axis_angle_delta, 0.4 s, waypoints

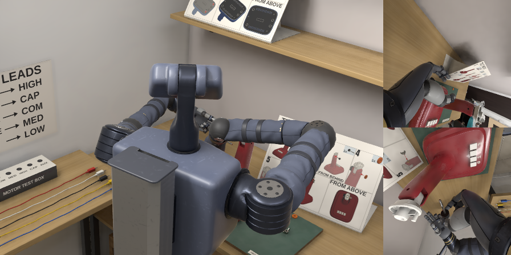R 552 167 245, 87 47 -13, -17 6 -98, 10, tips 15 29 124, 15 65 125, 7 45 63, -10 43 56, -22 42 51. L 677 244 224, -19 -98 1, -69 14 71, 42, tips 15 -18 124, 23 -75 125, 6 -75 125, -10 -40 66, -22 -39 60. Base. Camera -828 -550 1110, 75 46 -47, 54 -84 5

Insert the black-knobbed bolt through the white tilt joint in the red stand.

right position: 3.6 0.3 0.0; rotation: -0.26 -0.67 0.70 7.5; gripper: 0.0; thumb: 0.1 0.8 -0.2; index: 0.1 -0.8 -0.3; middle: 0.0 0.0 0.0; ring: 0.0 0.0 0.0; little: 0.0 0.0 0.0
left position: 0.0 0.0 0.1; rotation: 0.79 -0.05 0.61 0.5; gripper: 4.3; thumb: 0.0 0.1 0.0; index: 0.0 0.0 0.0; middle: 0.0 0.0 0.0; ring: 0.0 0.0 0.1; little: 0.1 0.0 -0.1
base: 0.0 0.0 0.1
